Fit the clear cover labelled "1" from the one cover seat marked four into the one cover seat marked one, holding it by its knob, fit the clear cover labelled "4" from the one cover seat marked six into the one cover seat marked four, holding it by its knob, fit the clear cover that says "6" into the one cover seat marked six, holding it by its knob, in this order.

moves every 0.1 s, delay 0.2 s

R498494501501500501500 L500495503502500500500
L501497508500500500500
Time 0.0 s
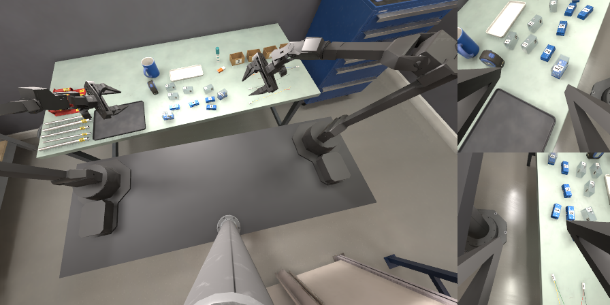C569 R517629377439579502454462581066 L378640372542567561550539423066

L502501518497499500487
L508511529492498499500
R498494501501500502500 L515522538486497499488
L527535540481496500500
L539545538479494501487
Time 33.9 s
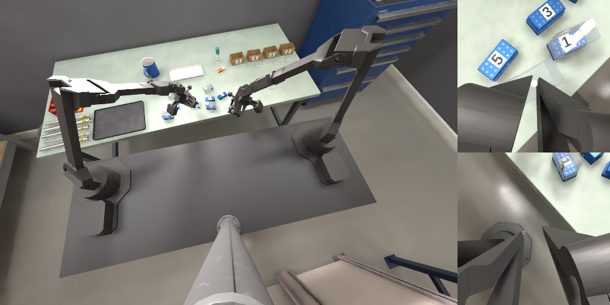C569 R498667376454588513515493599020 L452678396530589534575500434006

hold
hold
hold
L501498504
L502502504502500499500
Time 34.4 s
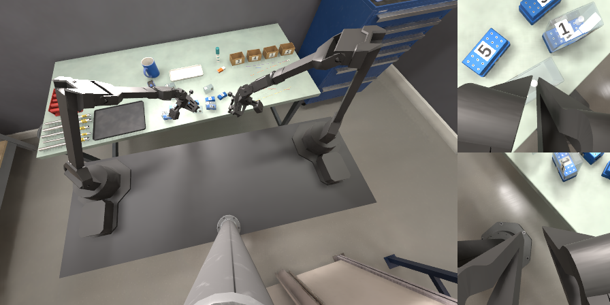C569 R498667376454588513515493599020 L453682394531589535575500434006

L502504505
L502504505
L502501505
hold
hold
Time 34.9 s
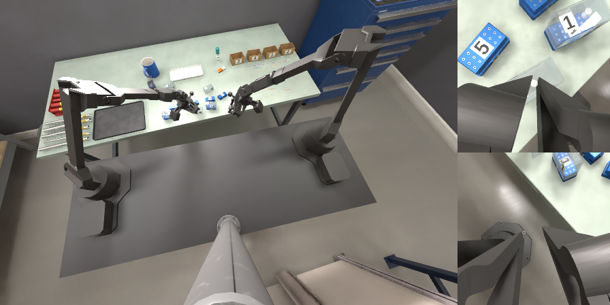C569 R498667376454588513515493599020 L453684394531589535575500434006

hold
L502496505502499499514
hold
hold
hold
L502495504501500499500
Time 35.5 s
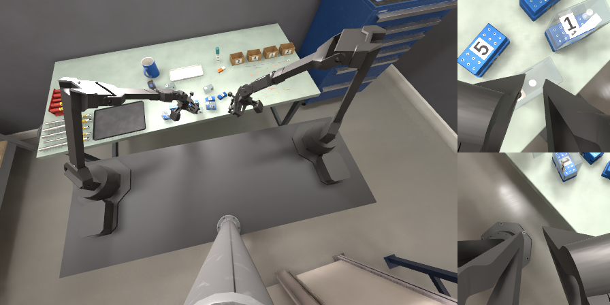C569 R498667376454588513515493599020 L453685395531588535575500434020

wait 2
L500480503502500499500
R495489503 L497465500503500498500
R488488506 L488453489
R479487510502501502500 L480443478504499497500
R464487516501502502500 L470447463
R452491519501502501503 L462455451
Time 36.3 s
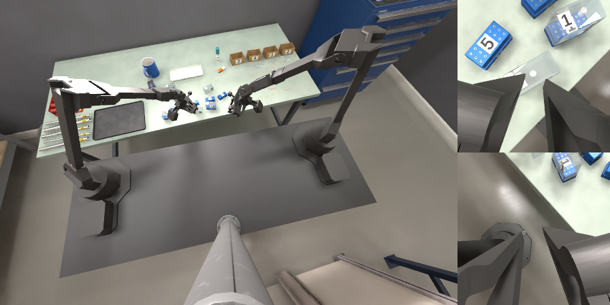C569 R497666376454588513515493599020 L450680392531588535575500434020

R438492524501502501500 L457465444
R428492528501503501504 L455472443503499498500
R422492532501503501500 L458479449
R421494533501503500500 L464483457
R426501531501503500500 L472486466502498499500
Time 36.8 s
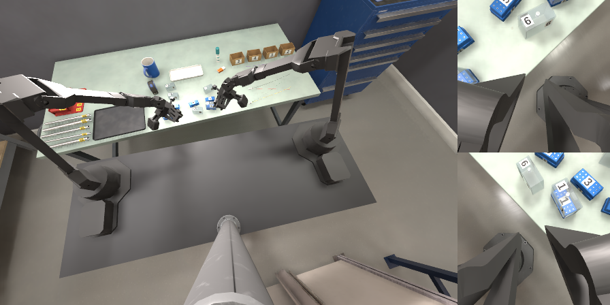C569 R480665384454588515520494598025 L436669373531588536575501434020

R435509527501503501500 L479488475
R451517519501503501500 L487489486
R465521512501502502503 L494491494
R478519506
R486513503
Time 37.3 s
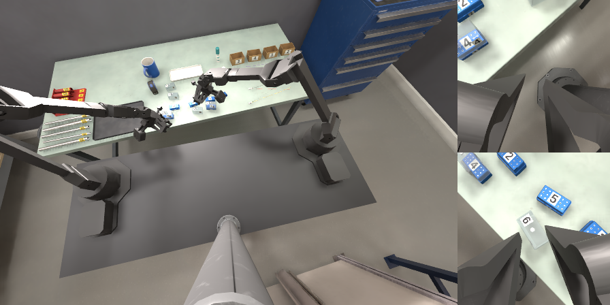C569 R453670395456588517525494597025 L425666358530588536576501435020

R491503501
hold
R493491501
R493490501
R494491501501500503492
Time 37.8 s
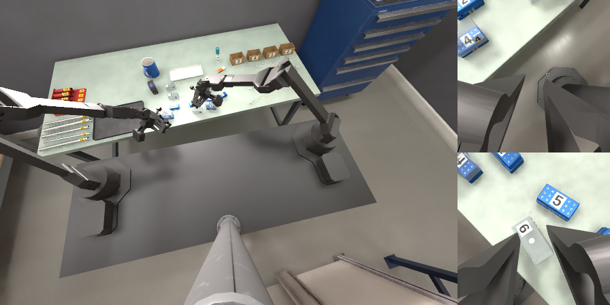C569 R450678396457589517526494596028 L424666357530588536576501435020

R495497499501500502500
R497503498
R499508495500501501500
R500509494
R498505496
R496501499
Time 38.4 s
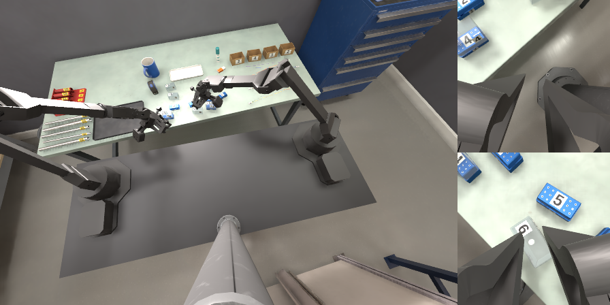C569 R450680396457588517527494596020 L424666357530588536576501435020

R495499501
R495497502
hold
hold
hold
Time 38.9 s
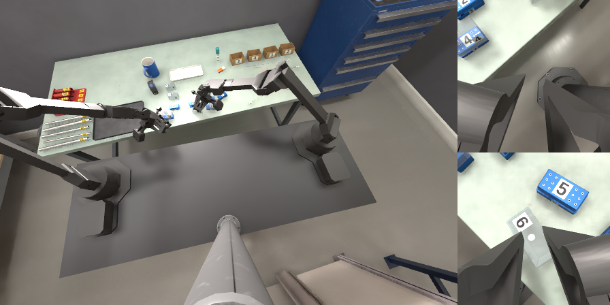C569 R450685395458589517527495596020 L424666357530588536576501435020

R493489503502500503480
hold
hold
hold
hold
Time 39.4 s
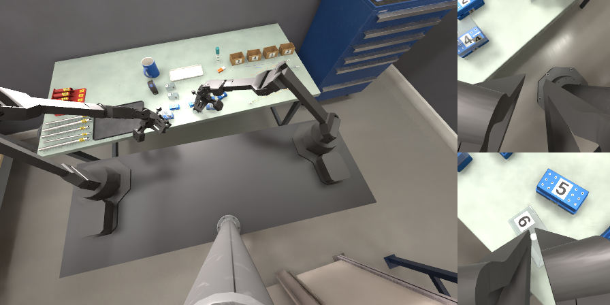C569 R450685395458589517527494596005 L424666357530588536576501435020

R494490501
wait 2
R494471505502499504500
R494452508502498505500
R496434510503494505500
R501419515503491505500
R517421525502487504500
R535432535501484502500
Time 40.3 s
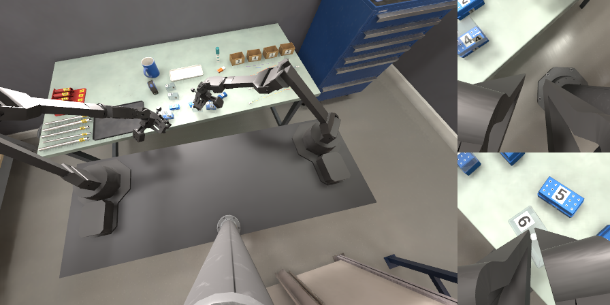C569 R450679395457589516523493597005 L424666357530588536576501435020

R550450546501482501500
R560464552500483501500
R564475553500483501500
R564481549500483501500
R557493544499483500500
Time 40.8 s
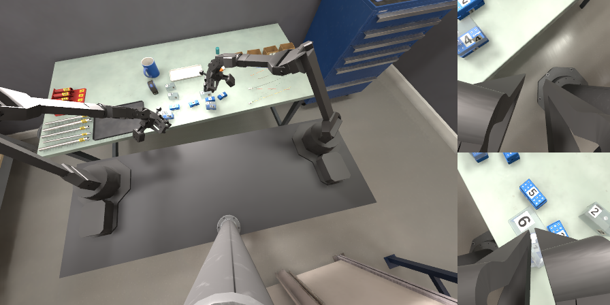C569 R468665409456590505495492600005 L424666357530588536576501435020

R548506539498484500500
R532517528498486500500
R517527518499489500500
R504523509500492501500
R496515504
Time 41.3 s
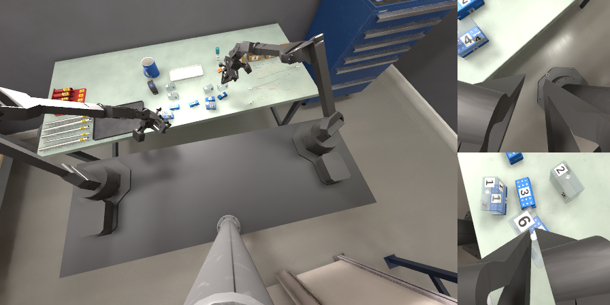C569 R490671425460591492472496596005 L424666357530588536576501435020

R494505503
hold
hold
hold
R490492505
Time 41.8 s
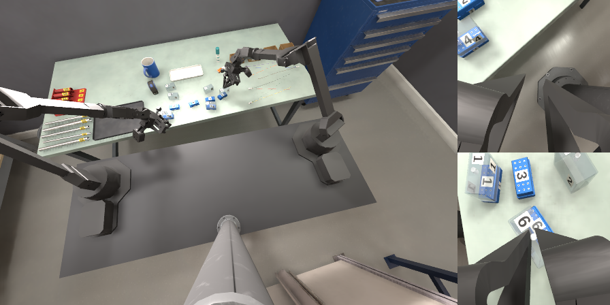C569 R491678425461591489466497594005 L424666357530588536576501435020

R487493505502500503500
R485494503
R485495501502499502500
R486495501502499502500
R487495502
hold
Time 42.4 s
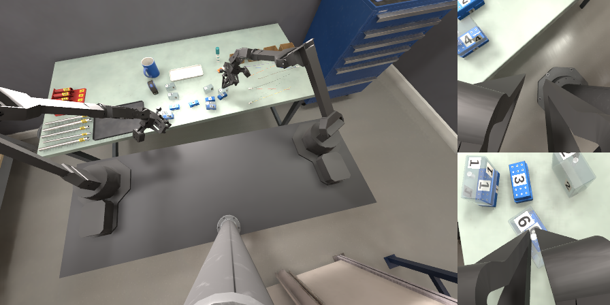C569 R489679426460591489466496594005 L424666357530588536576501435020

R493493503
hold
hold
R497492503501499501500
R499494503
hold
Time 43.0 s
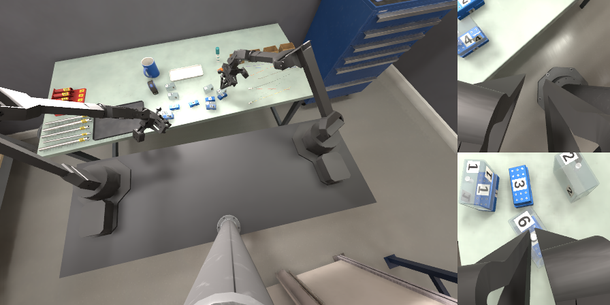C569 R487680425460591489466496594005 L424666357530588536576501435020

R498493504501500501500
hold
hold
R498492504501501501500
R498493504
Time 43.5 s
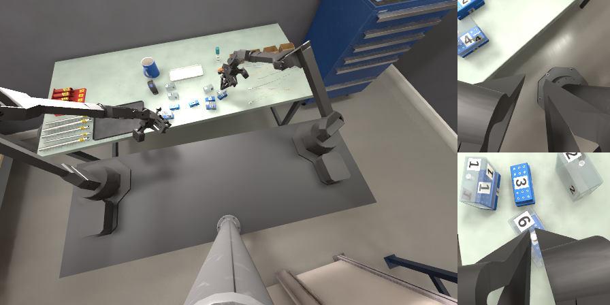C569 R487681425461591488465497594005 L424666357530588536576501435020

R497495504501501501500
R496496504
R496497504
R495496505502501501500
hold
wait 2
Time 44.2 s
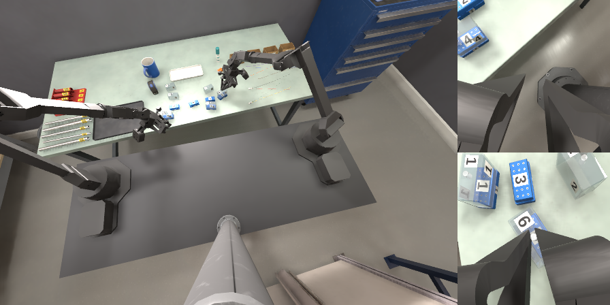C569 R487682425461591488466498594005 L424666357530588536576501435020

hold
R495493505
R495495506502501502500
R496497506
R496496506
R495491507
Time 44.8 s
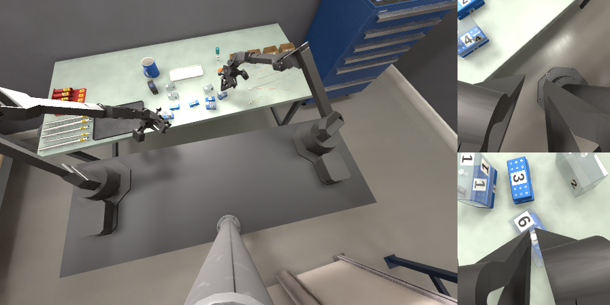C569 R487683425462592488467498594005 L424666357530588536576501435020

R495487507502500503500
hold
R496487506
hold
hold
R496487506502501502515
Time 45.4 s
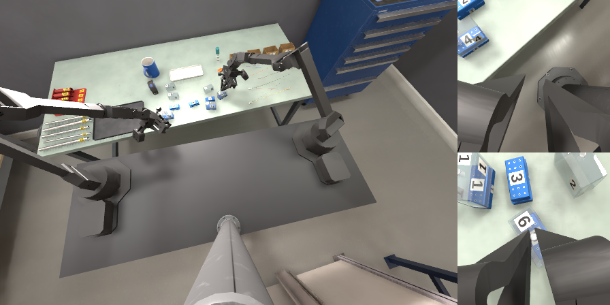C569 R487684425461591489467498594005 L424666357530588536576501435020

hold
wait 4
R495472508503500503500
R495457509504501504500
R499442508
R504429506
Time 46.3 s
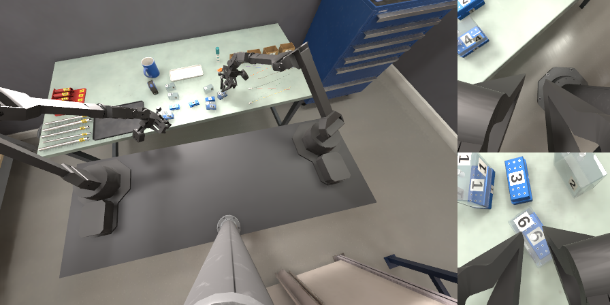C569 R487684425461591488467498594020 L424666357530588536576501435020

R512428497
R518433489
R520441485
R519451484
R516461488
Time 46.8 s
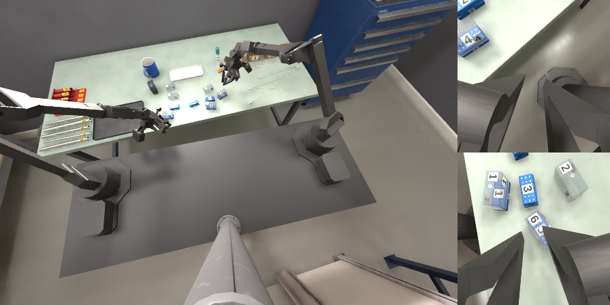C569 R491668423460591490468497595020 L424666357530588536576501435020

R512469492
R507475497
hold
R500480503
hold
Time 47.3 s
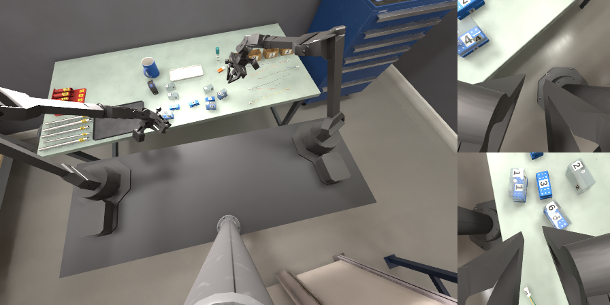C569 R498659417460591489467497594020 L424666357530588536576501435020

hold
hold
hold
hold
hold
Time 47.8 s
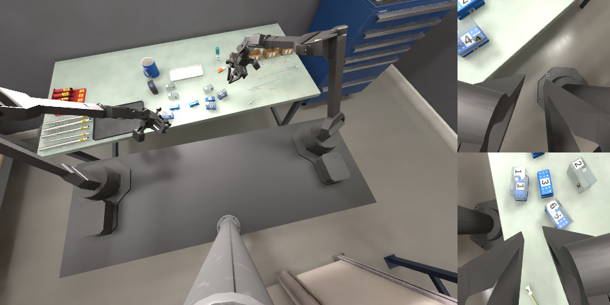C569 R498659417460591489467497594020 L424666357530588536576501435020

hold
hold
hold
hold
hold
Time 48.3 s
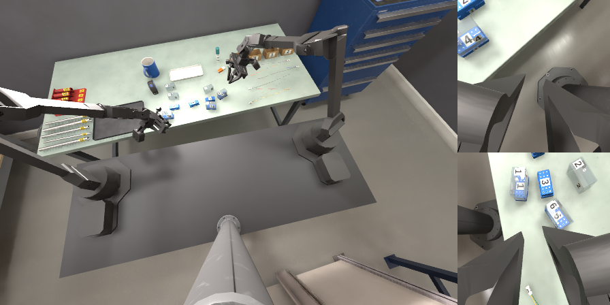C569 R498659417460591489467497594020 L424666357530588536576501435020

done
